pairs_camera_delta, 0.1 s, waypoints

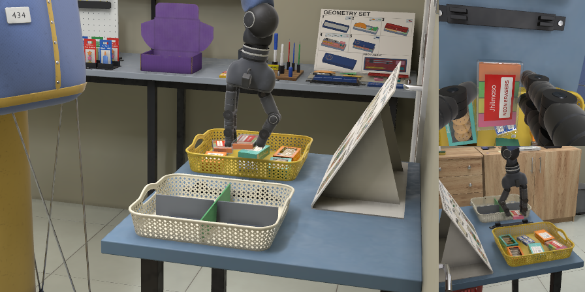R 49 -28 1681, -16 94 29, -95 -23 19, 47, tips 0 -50 178, 15 19 191, -15 19 190. Base. Camera 532, 2 -96 -26

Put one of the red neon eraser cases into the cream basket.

position x=+0 y=+8 z=-32 rotation rx=-0.2 ry=+0.0 rz=+0.0 grip=-14 thumb thumb_x=+0 thumb_y=+8 thumb_z=-1 index index_x=+0 index_y=-8 index_z=-1 middle middle_x=+0 middle_y=-7 middle_z=-1 | base forward=+0 left=+0 turn_left=+0.0
